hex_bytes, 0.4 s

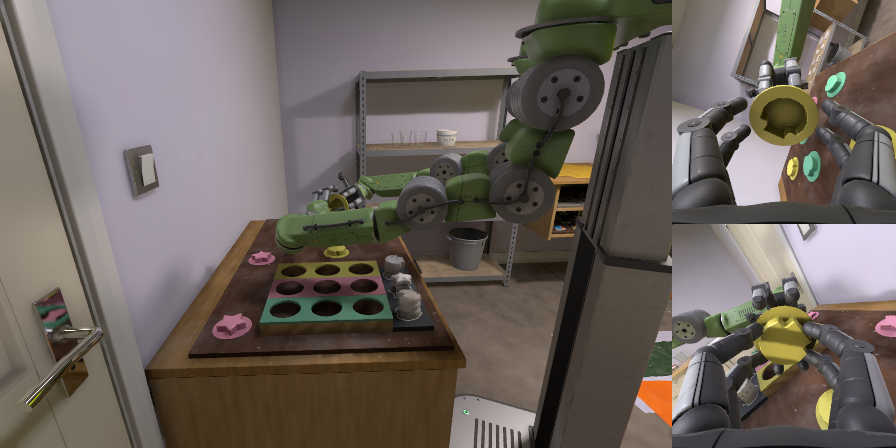R 0 284 997, -40 0 -91, -79 50 35, 42, tips 19 -30 146, 18 29 146, -18 31 146, -18 -29 146. L -10 284 976, 40 2 92, 31 94 -15, 82, tips 19 49 147, 18 -49 147, -18 -49 147, -18 49 147. Base. Camera 456, -1 33 95, 100 3 0

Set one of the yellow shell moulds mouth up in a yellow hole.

800800800800800800C8A8008008008008008008008008008008008008008008008008008005CF8007DF80080081B80080081B8008007EA801800800800
